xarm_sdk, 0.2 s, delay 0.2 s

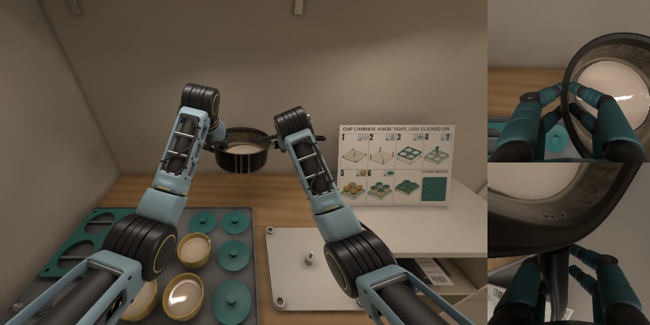R 733 -147 651, 78 -16 -60, 62 22 75, 0, tips 19 -7 131, 19 7 130, -19 7 131, -19 -6 131. L 691 94 655, 57 0 -82, 1 -100 0, 0, tips 18 6 130, 19 -6 130, -19 -6 130, -19 7 130. Base. Head 0 34. Camera 146 -1 961, 82 0 -57, 0 -100 0
right.set_servo_cartesian([733.4, -147.5, 650.7, 128.8, 15.7, 90.4])
right.set_gripper_position(0)
right.move_thumb(18.6, -6.5, 131.0)
right.move_index(18.6, 6.6, 130.4)
right.move_middle(-18.6, 6.7, 130.7)
right.move_ring(-18.6, -6.4, 130.5)
left.set_servo_cartesian([691.1, 94.3, 655.2, 179.7, -34.9, 0.9])
left.set_gripper_position(0)
left.move_thumb(18.4, 6.1, 130.4)
left.move_index(18.6, -6.2, 130.5)
left.move_middle(-18.6, -5.7, 130.3)
left.move_ring(-18.6, 6.6, 130.4)
base.move(0.0, 0.0, 0.0)
head.move(0.1, 34.3)

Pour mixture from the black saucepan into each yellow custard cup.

right.set_servo_cartesian([739.5, -143.4, 639.9, 128.8, 15.7, 90.4])
right.move_thumb(18.6, -2.6, 129.7)
right.move_index(18.6, 3.6, 128.6)
right.move_middle(-18.6, 3.4, 128.7)
right.move_ring(-18.6, -3.3, 128.6)
left.set_servo_cartesian([696.3, 98.6, 644.9, 179.7, -34.9, 0.9])
left.move_thumb(19.2, -15.5, 118.2)
left.move_index(18.6, 30.9, 97.5)
left.move_middle(-19.6, 29.8, 102.8)
left.move_ring(-19.6, -30.5, 99.4)
base.move(-0.1, 0.1, 0.0)
